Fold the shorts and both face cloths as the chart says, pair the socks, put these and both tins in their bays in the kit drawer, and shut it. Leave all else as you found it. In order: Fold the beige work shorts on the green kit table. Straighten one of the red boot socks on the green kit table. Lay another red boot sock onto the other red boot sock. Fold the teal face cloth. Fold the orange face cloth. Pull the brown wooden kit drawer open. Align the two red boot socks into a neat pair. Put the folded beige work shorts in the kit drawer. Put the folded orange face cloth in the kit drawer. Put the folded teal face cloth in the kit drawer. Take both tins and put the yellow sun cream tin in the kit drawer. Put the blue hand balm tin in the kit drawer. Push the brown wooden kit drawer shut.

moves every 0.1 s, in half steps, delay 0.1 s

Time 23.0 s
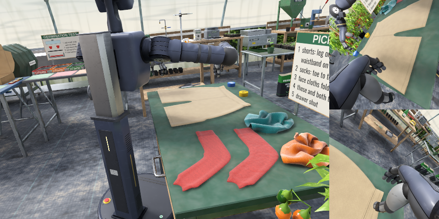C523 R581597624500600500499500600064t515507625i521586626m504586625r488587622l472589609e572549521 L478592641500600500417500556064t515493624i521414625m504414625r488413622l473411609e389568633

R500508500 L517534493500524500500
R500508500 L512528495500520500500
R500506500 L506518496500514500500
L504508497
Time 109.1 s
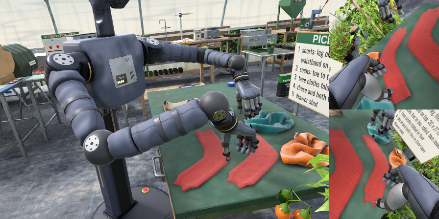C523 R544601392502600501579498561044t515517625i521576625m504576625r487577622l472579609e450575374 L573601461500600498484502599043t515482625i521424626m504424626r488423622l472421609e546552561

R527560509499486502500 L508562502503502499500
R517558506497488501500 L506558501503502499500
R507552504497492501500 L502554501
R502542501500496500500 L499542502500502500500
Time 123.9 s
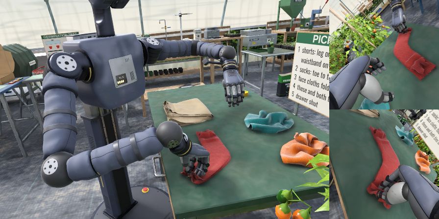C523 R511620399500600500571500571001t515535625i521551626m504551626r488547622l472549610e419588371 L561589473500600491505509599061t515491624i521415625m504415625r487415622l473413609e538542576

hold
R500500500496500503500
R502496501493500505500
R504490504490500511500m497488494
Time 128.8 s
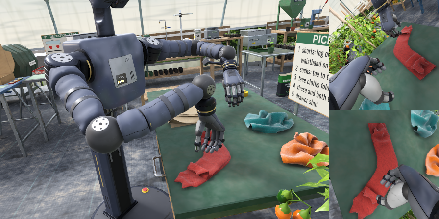C523 R520605409469590469563544564025t515527624i521567625m504566626r487566622l472567609e455564371 L561589473500600491505509599061t515491624i521415625m504415625r487415622l473413609e538542576

R481518484513500487500t500503500i500496500m500497500r500497500
R485520486513500487500t500501500i500499500
R486522488513500487500t501510497i499494498m500497498
R488522492513500487500t500502500i500498500m500499500
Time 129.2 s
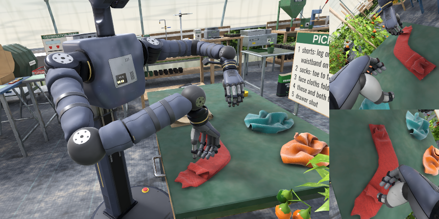C523 R517609406478595478567531567016t515531624i521562625m504562625r487562622l472564609e444569366 L561589473500600491505509599061t515491624i521415625m504415625r487415622l473413609e538542576

R494522495513500488500t500508498i500495499m500497499
R497524496508500493500t499497502i500502501m500501501
R499526497t499497501
R500526500
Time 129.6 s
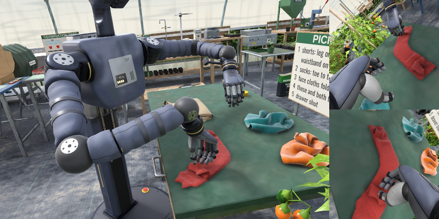C523 R516614405485598485569521569010t515535624i521559625m504560625r487562622l472564609e436573365 L561589473500600491505509599061t515491624i521415625m504415625r487415622l473413609e538542576

R500522500
R500518500
R500514500
hold
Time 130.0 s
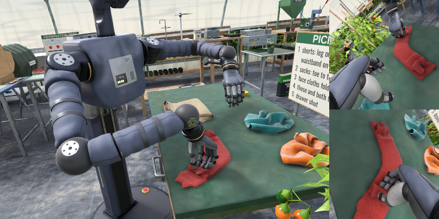C523 R516619405485598485569521569014t515532624i521561625m504561625r487562622l472564609e435575366 L561589473500600491505509599061t515491624i521415625m504415625r487415622l473413609e538542576

R500502500
hold
Ri500501500
R498500499501500498500t500496500i500505500m500504500r500504500l500504500
R496500496505500494500t500488500i500515500m500513500r500510500l500512500
R492500494510500489500t500480500i500526499m500518500r500517500l500518501
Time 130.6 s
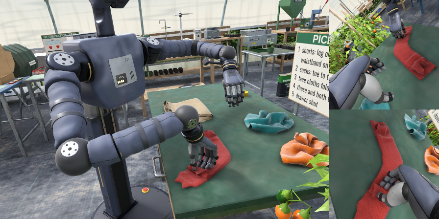C523 R516620405486598486569520570018t515530624i521563625m504563625r487564622l472566609e435576366 L561589473500600491505509599061t515491624i521415625m504415625r487415622l473413609e538542576

R490500493510500489500t500475500i500535497m500523500r500522500l499523500
R492502494509500491500t500480500i500532496m500523500r500517501l500518498
R495502493508500493500i501523496m500521499r500514500
R495504493508500493500i501508499m500515498l501504499
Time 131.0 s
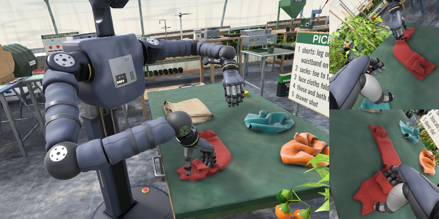C523 R514619404494600493570509571077t515504625i521602622m504590625r487588622l472591609e428577365 L561589473500600491505509599061t515491624i521415625m504415625r487415622l473413609e538542576

R494504495507500495500i500491503
R494502495505500494500i500486504
R494500495504500496500m499499500
R496500496504500496500i500494501m500494501
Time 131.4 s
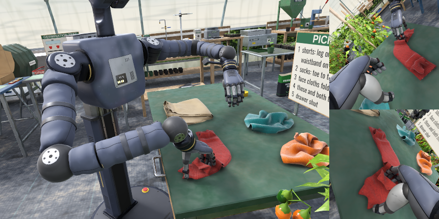C523 R513620402499600498571502571083t515501624i521596625m504602624r487593622l472594607e423578364 L561589473500600491505509599061t515491624i521415625m504415625r487415622l473413609e538542576

R496502496m500492502
R496502496m500493501
R496500496501500498500
R494500495
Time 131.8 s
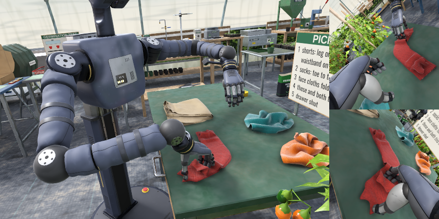C523 R512620402500600500571500571077t515501624i521592625m504594625r487593622l472594607e421579364 L561589473500600491505509599061t515491624i521415625m504415625r487415622l473413609e538542576

R496500496
R496500496
R496500496
R496500496
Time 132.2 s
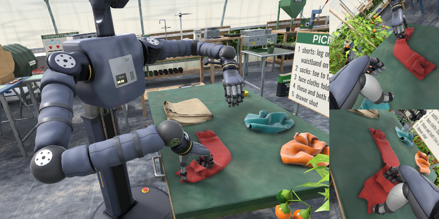C523 R511620401501600500571499571076t515501624i521592625m504593625r487593622l472594607e420579364 L561589473500600491505509599061t515491624i521415625m504415625r487415622l473413609e538542576

R496502496
R496502496503500499500
R496500496
R496500496
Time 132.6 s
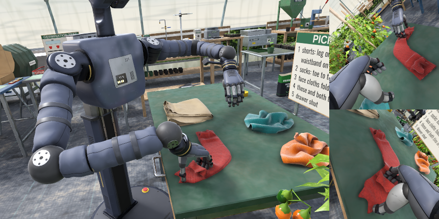C523 R511620400501600501571498571076t515501624i521592625m504593625r487593622l472594607e418578363 L561589473500600491505509599061t515491624i521415625m504415625r487415622l473413609e538542576

hold
hold
hold
R499492502499502502500t500508500i500491500m500491500r500493500l500486502
R499484502t500511500i500487500m500488500r500489500l500483502
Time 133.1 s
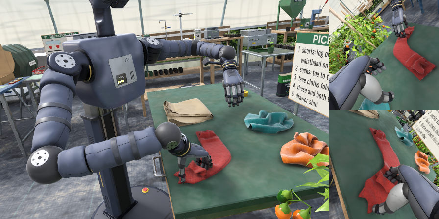C523 R510620399501600501571498571076t515501624i521592625m504593625r487593622l472594607e418578363 L561589473500600491505509599061t515491624i521415625m504415625r487415622l473413609e538542576

R499478502497504501500t500511500i500488500m500488500r500489500l500485501
R501476503497506501500t500510500i500488500m500488500r500489500l500495500
R498480504500510500500t500510500i500495500m500490500r500489500l500496500
R493488501501514498500t500509500i500495500m500495500r500495500
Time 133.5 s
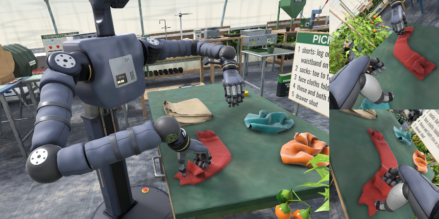C523 R510616400500600500573500569049t515513625i521577625m504578625r487580622l472577609e418577362 L561589473500600491505509599061t515491624i521415625m504415625r487415622l473413609e538542576

R487494500501518498500t500503500i500497500m500497500r500495500
R484494501501518498500t500499500i500499500m500500501r500496500l501498500
R481496502503516499500t501506499i500496500m500497500r500493500l501495500
R479498501504518497500t500502500i500499500m500499500r500500499l501500500
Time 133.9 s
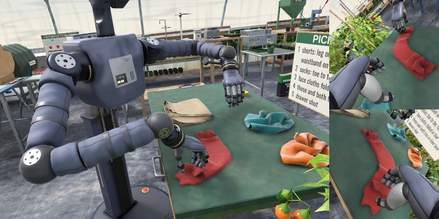C523 R508614400502600501581498559037t515520625i521572625m504572625r487572622l472574609e414577362 L561589473500600491505509599061t515491624i521415625m504415625r487415622l473413609e538542576

R482498500502518496500t500507499i500497499m500498499r500496500l500496500
R483500498501516498500t500499500i500501500m500501500r500503500l500503500
R486506497502516496500m500501500
R487514496503516495500
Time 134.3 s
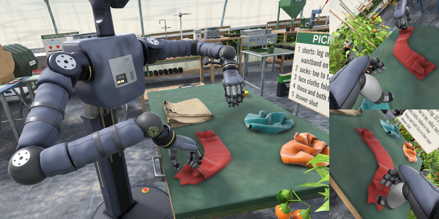C523 R504614400503600502588496548030t515525624i521570625m504571625r487569622l473571609e407577362 L561589473500600491505509599061t515491624i521415625m504415625r487415622l473413609e538542576

R490518497502514496500e477502502
R496520498501510498500
R500520500
R500516500500502500500
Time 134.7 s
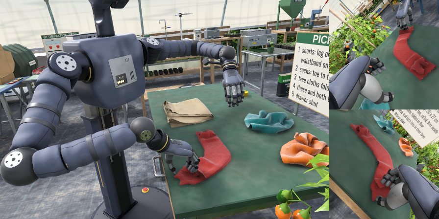C523 R502617399506600503592493538034t515523624i521571625m504572625r487572622l473574609e402578362 L561589473500600491505509599061t515491624i521415625m504415625r487415622l473413609e538542576

R500510500
hold
hold
hold
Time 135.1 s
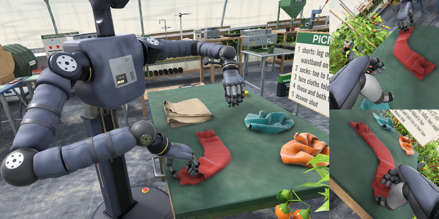C523 R502620399506600503592493538034t515523624i521571625m504572625r487572622l473574609e402578363 L561589473500600491505509599061t515491624i521415625m504415625r487415622l473413609e538542576

R499498497501496498500
R499498493501494498500
R498498490501492498500
R500500491501492498500
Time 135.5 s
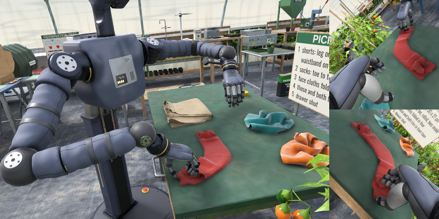C523 R502619398507600503591492540034t515523624i521571625m504572625r487572622l473574609e401578363 L561589473500600491505509599061t515491624i521415625m504415625r487415622l473413609e538542576

R500508491502494496500
R500514491502494496500
R501510494
hold
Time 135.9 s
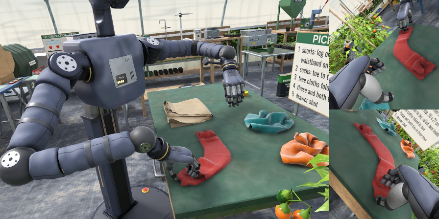C523 R502621397509599505589489545034t516523624i521571625m504572625r487572622l473574609e400577362 L561589473500600491505509599061t515491624i521415625m504415625r487415622l473413609e538542576

Rt498499500
hold
R500506500
Rt497499501
hold
Rt498502500i500496500m500496500r500495500l500496500
R503506499501500498500t498505500i500495500r500494500
R504508500502500496500t499505500i500495500m500495500r500494500l500496500
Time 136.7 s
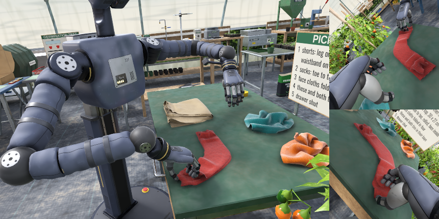C523 R502621397509599505589490545033t516523625i521571625m504571625r487571622l473573609e400577362 L561589473500600491505509599061t515491624i521415625m504415625r487415622l473413609e538542576

R504508502503500495500t499505500i500495500m500495500r500494500l500495500
R504508504t499505500i500495500m500495500r500494500l500495500
R504508504502500496500t500505500i500495500m500495500r500494500l500495500
R505508503503500495500t500505500i500495500m500495500r500494500l500495500
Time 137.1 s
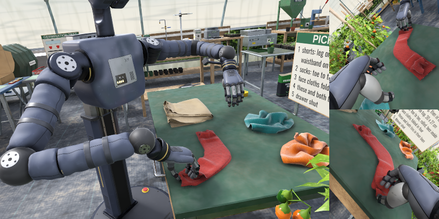C523 R503620397512599506588487545022t515527625i521564625m504564625r487563622l473567609e400577362 L561589473500600491505509599061t515491624i521415625m504415625r487415622l473413609e538542576

R505508503503500495500t500505500i500495500m500495500r500494500l500495500
R504508504502500496500t500505500i500494500m500495500r500494500l500495500
R504508504502500496500t500505500i500494500m500495500r500494500l500494500
R505508503503500495500t500505500i500494500m500495500r500494500l500494500
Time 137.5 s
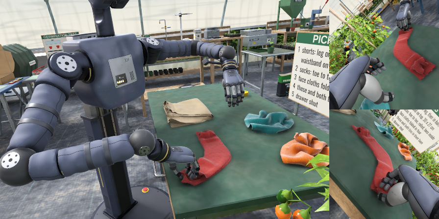C523 R504620398515599507588483545010t515533625i521558626m504558625r487555622l472561609e400578363 L561589473500600491505509599061t515491624i521415625m504415625r487415622l473413609e538542576

R505508503t500505500i500493500m500495500r500494499l500494500
R503508504504500497500t500506500i500493499m500495500l500494500
R503508504t500506500i500493499m500495500l500494500
Rt500508500m500495500
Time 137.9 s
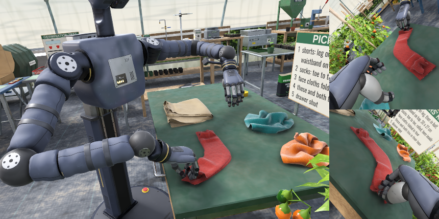C523 R505620398518598509587480544000t515537625i521552626m504552625r487548621l472553610e399579363 L561589473500600491505509599061t515491624i521415625m504415625r487415622l473413609e538542576

Rt500506499i499496499m500499499
Rt502520492i498489495m501495497
Rt504536484i497483492m501488494
Rt506544477i497478489m501485493
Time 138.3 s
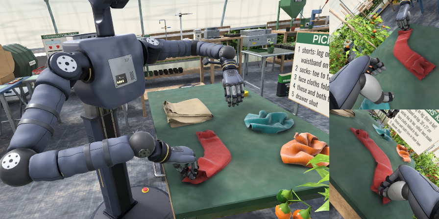C523 R505621398519598510587479544000t514541625i521548625m504551626r487547621l472549610e399579363 L561589473500600491505509599061t515491624i521415625m504415625r487415622l473413609e538542576

hold
hold
Rm501484491
Rt506536479
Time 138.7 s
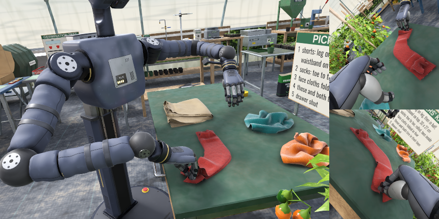C523 R506621398519598510587479544000t514548624i522549625m505552628r487547621l472549610e399579363 L561589473500600491505509599061t515491624i521415625m504415625r487415622l473413609e538542576

R498506499499498502500
R496496494498494504500
R496484487497492505500
R498478490496492507500
R502478496496494509500
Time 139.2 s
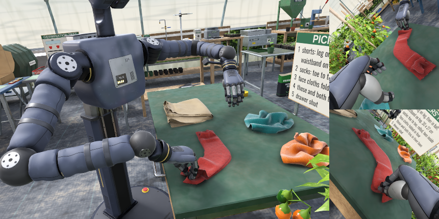C523 R505619397517598509586481548000t513549624i522548625m504552628r487547621l472549610e400577362 L561589473500600491505509599061t515491624i521415625m504415625r487415622l473413609e538542576

R505482503495496511500
R507482504494496513500
R512484504493496510500
R513486504493496510500
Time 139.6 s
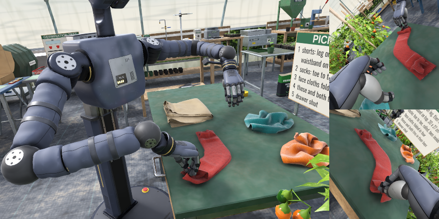C523 R505615397509599505585490552000t513549624i522548625m504552628r487547621l472549610e405575361 L561589473500600491505509599061t515491624i521415625m504415625r487415622l473413609e538542576

R513488509495496511500
R516490513495496511500
hold
R504498502
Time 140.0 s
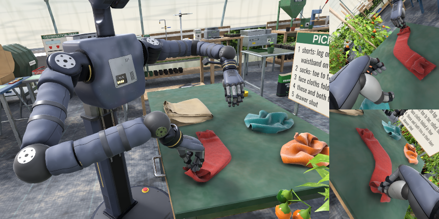C523 R508612398501600501584499554000t513549624i522548625m504552628r487547621l472549610e414575360 L561589473500600491505509599061t515491624i521415625m504415625r487415622l473413609e538542576

hold
hold
R500500500
R504500502497500501500
